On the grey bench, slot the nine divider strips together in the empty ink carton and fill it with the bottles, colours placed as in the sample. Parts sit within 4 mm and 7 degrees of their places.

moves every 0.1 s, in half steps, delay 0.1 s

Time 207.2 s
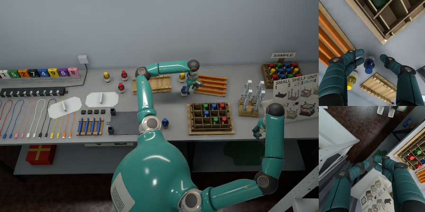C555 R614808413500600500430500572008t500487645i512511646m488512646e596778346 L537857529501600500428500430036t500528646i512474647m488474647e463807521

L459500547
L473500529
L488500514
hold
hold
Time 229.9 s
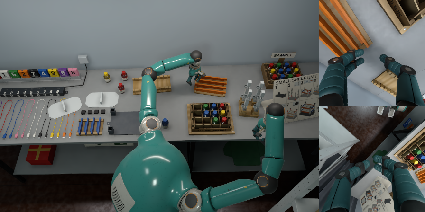C555 R614808413500600500430500572008t500487645i512511646m488512646e596778346 L543857547500600499426500433036t500527645i512474646m488474646e473809523

L487500520
hold
L498500500
hold
hold
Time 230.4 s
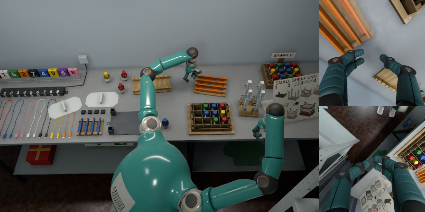C555 R614808412500600500430500572008t500487645i512511646m488512646e596778346 L539857552500600499426500433036t500527645i512474646m488474646e472809523

B500502504
B500506515
L500500502500502500500 B500512530
B499519544
B499524555
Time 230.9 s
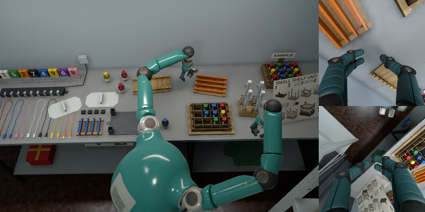C555 R611809420500600500427500569008t500487645i512511646m488512646e596778354 L530856556500600500429500430036t500527645i512474646m488474646e464809524

B499527563
B499529568
B498530571
B498529570
B498527566
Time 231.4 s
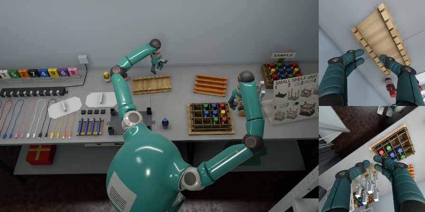C555 R589809464500600500413500549008t500487645i512511646m488512646e591778395 L477857576500600500448500415036t500527645i512474646m488474646e421809528

B499524558
B499520547
B500514535
B500508521
hold
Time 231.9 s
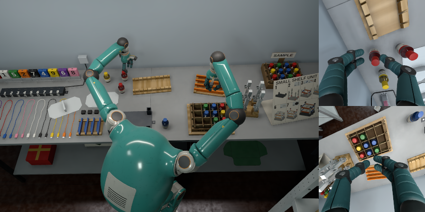C555 R562808494500600499405500530008t500487645i512511646m488512646e579778427 L430857581501600500466500406036t500527645i512474646m488474646e385809523

hold
hold
hold
hold
L484500500500498500500
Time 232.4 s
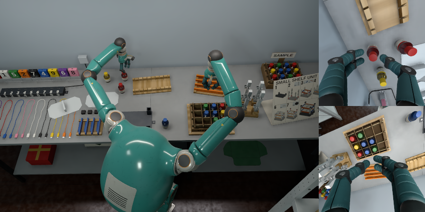C555 R561808495500600500404500529008t500487645i512511646m488512646e578778429 L428857581500600500467500405036t500527645i512474646m488474646e383809522

L468500497500496500500
L466500495500496500500
L474502497500496500500
L488500500
hold
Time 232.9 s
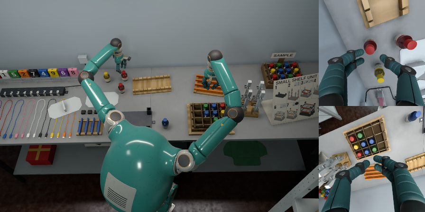C555 R561808496500600500404500529008t500487645i512511646m488512646e578778429 L421857580500600500470500404036t500527645i512474646m488474646e379809520

L500500500
hold
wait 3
L508508502
L516520506
L512530506
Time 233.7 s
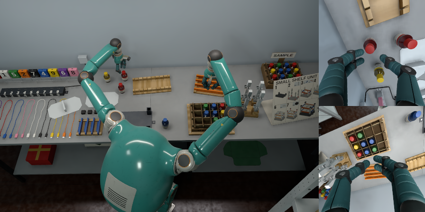C555 R561808496500600500404500529008t500487645i512511646m488512646e578778429 L422857581500600500471500404036t500527645i512474646m488474646e380809520

L504536502
L502532500
L500522500502500500500
L500512500
hold
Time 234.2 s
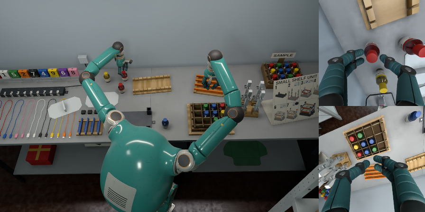C555 R561808496500600500404500529008t500487645i512511646m488512646e578778429 L423866581500600500471500404036t500527645i512474646m488474646e380811521

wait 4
L502500500
hold
hold
hold
Lt500495500i500505500m500505500
hold
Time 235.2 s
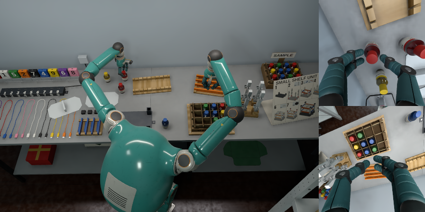C555 R561808496500600500404500529008t500487645i512511646m488512646e578778429 L423866581500600501471501404036t500527645i512474646m488475646e380811521

hold
Lt500495500i500505500m500505500
Lt500495500i500505500m500505500
Lm500505500
Lt500501500i500505500m500505500
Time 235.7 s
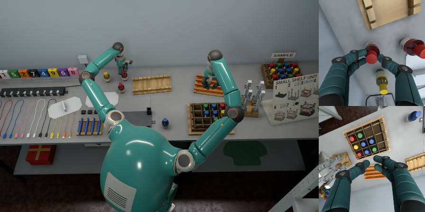C555 R561808496500600500404500529008t500487645i512511646m488512646e578778429 L423866581500600501471501404021t500520645i512481647m488482647e380811521

Li500499500m500505500
Lt500496499i500502499m500502499
Lt500490497i500504498m500503498
Lt500489497i500505498
Lt500493498i500504499
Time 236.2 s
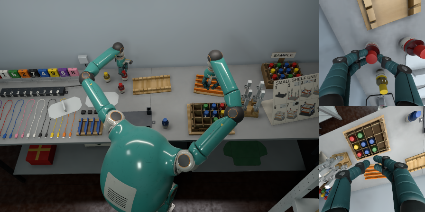C555 R561808496500600500404500529008t500487645i512511646m488512646e578778429 L423866581500600500471501404018t500519645i512483646m488484646e380811521

R510506494 Lt500493498i500506499m500505499
R526518483
R547532471 L500486500i500506498m500505498
R563542462 L502464500m500505498
R575550454e546528441 L504436498t500492497i500507497m500506498
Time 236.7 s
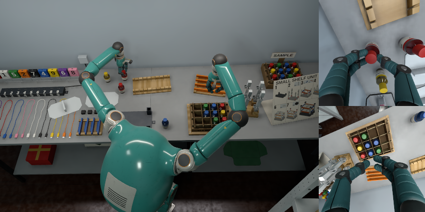C555 R568814491500600500404500529008t500487645i512511646m488512646e582781425 L423864581500600500471500404018t500518645i512483647m488484646e380811521

R579552450e542528435 L510412496t500491497i500507498
R579554448e538530437 L528408487500498500500t500490497i500508498m500507498
R579556450e532530439 L555422471498492500500t500489496i500509497
R581554450 L579446460498488502500m500508497
R581554450 L591472452500484502500
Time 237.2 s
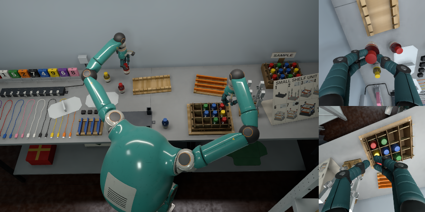C555 R590828478500600500404500529008t500487645i512511646m488512646e594789408 L432843577500600500474500403017t500518645i512483647m488484646e385807523

R579554450 L597490451500480500500
R579554450 L597498449500478500500e542494517
R577552452 L597500449500476500500e548490517
R571548454500500500500 L599498447500476498500
R557540463 L599500447500474498500
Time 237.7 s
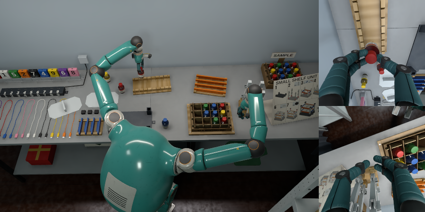C555 R612843464500600500404500529008t500487645i512511646m488512646e599797393 L459841563499600500494500400017t500518645i512483646m488484646e396805528

R539526475 L597500447500474498500
R522514487 L595500447500474500500
L594498444500474500500
L596498445500474500500e576492506
L596500443500472498500e578490502
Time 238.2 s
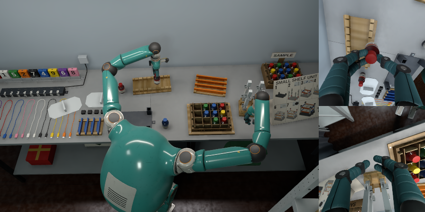C555 R620848459500600500404500529008t500487645i512511646m488512646e600800389 L486840548500600500518500402017t500518645i512483646m488484646e414805532

R500500500 L594500442500472498500e578486496
L592500440500474500500e582492492
L592498438500474500500e586490486
L592498438500474498500
L590500436500476498500
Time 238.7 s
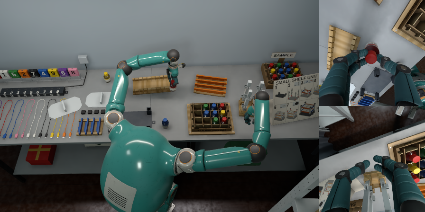C555 R620848459500600500404500529008t500487645i512511646m488512646e600801389 L512841531499600500543500410017t500518645i512483646m488484646e438802531

L588500434502476498500
L586498432502476498500
L584498430500478500500
L578500430500480500500
L570502432500482498500
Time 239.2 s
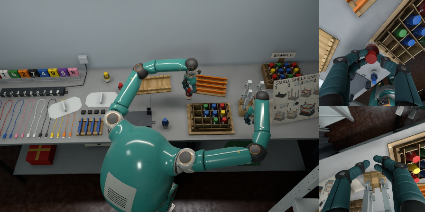C555 R620848459500600500404500529008t500487645i512511646m488512646e600800389 L536841513500600499562500421017t500518645i512483646m488484646e462800522

L554504443500486498500
L535510463500490498500
L518510482500494498500
L506504494
hold
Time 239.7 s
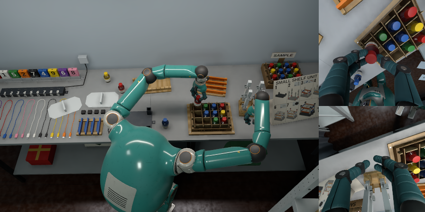C555 R620848459500600500404500529008t500487645i512511646m488512646e600801389 L547843502500600499570499428017t500518645i512483646m488484646e474800513

hold
hold
L500500500
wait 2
L500512498
L502524494
L502526496
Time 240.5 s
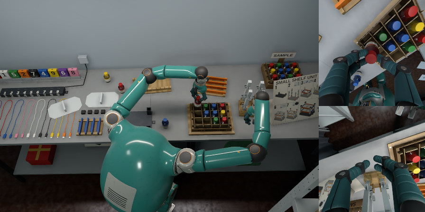C555 R620848459500600500404500529008t500487645i512511646m488512646e600801389 L547845501501600499569499428017t500518645i512483646m488484646e474801513

L500522500
L498520500
L500522500
L500528500
L500534500m500507498
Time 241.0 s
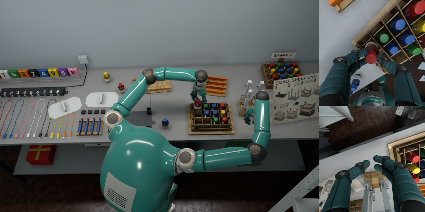C555 R620848459500600500404500529008t500487645i512511646m488512646e600801389 L547851501501600499570499428017t500518645i512483646m488484646e474804515

L500538500
L500538500
L500536500
L500532500
L500526500
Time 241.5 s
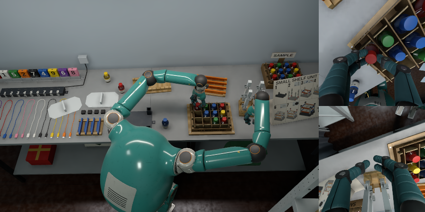C555 R620848459500600500404500529008t500487645i512511646m488512646e600801389 L547862501501600499570499428017t500518645i512483646m488484646e474809516

L500516500
L500508500
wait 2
L500500500t500492497i500507497m500505498
Lt500497499i500503499m500502499
Lt500501500i500499500m500499500
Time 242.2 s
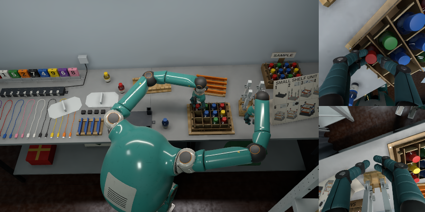C555 R620848459500600500404500529008t500487645i512511646m488512646e600801389 L547865501501600499570499428017t500518645i512483646m488484646e474812517

Lt500502500i500498500m500498500
Lt500503500i500496500m500496500
Lt500504500i500496500m500495500
Lt500508500i500493500m500492500
Lt500506500
hold
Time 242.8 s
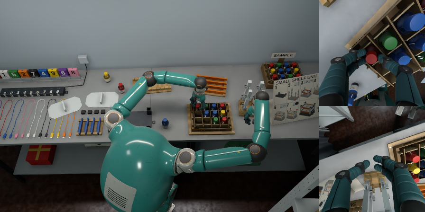C555 R620848459500600500404500529008t500487645i512511646m488512646e600801389 L547865501501600499570499428028t500523646i512478647m488479647e474812517

hold
L498496500
L492478504
L482462510e484472506
L453462523
